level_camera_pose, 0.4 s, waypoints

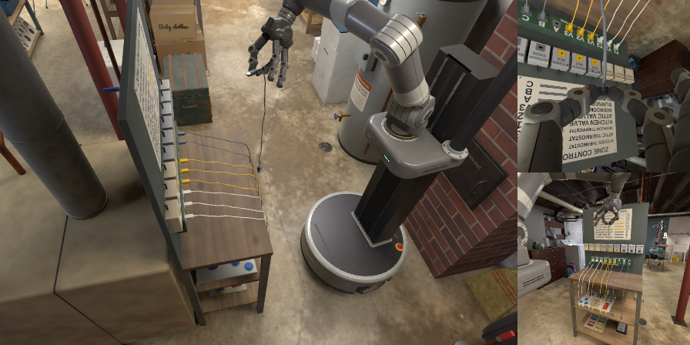R 16 626 976, -49 70 -52, 68 -7 -73, 9, tips 0 -18 176, 30 95 176, 0 14 178, -30 94 176. Base. Camera 1919, 3 77 63, 100 -3 0
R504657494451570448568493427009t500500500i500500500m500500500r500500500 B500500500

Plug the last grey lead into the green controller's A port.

R496680493444570456557494418000t500522490i500499500m500466481
